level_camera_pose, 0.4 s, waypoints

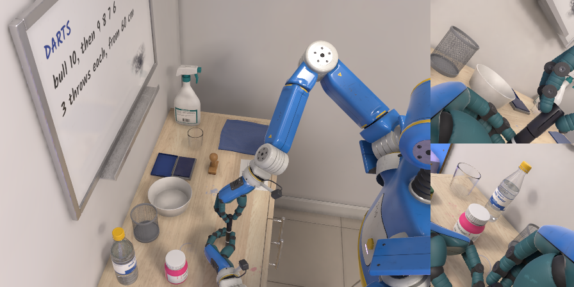R 59 1012 801, -3 99 -10, -99 -4 -12, 9, tips 15 33 125, 24 57 126, 6 57 126. L 54 1080 787, 41 12 90, 91 -6 -41, 11, tips 16 -33 125, 22 -58 125, 5 -60 125. Base. Camera 1149, 1 67 74, 100 -2 0
R515753450497599490401496488009t500500500i500500500m500500500 L513770447541512590591494459011t500500500i500500500m500500500 B500500500

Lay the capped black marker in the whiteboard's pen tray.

R515752450497599489401496489000t501511497i499495498m500496498 L513770447541513590591493459000t500490497i499507498m500503499 B500499500
